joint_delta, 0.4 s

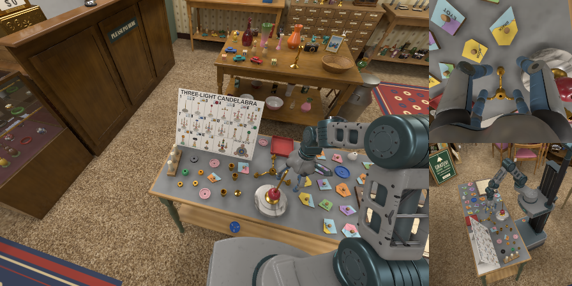R joints 72 -80 30 113 0 37 -90, 470 -108 73, 0 0 -100, -14 99 0, 72, tips 0 -35 159, 57 0 165, 0 57 164, -57 0 165. Torso joints 582. Base. Head 8 50. Camera 16 174 789, 64 9 -77, 14 -99 0

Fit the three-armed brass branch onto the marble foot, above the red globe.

R500500500500500500500484t500503499i485500498m500486498r514500498 B500500500 E499500
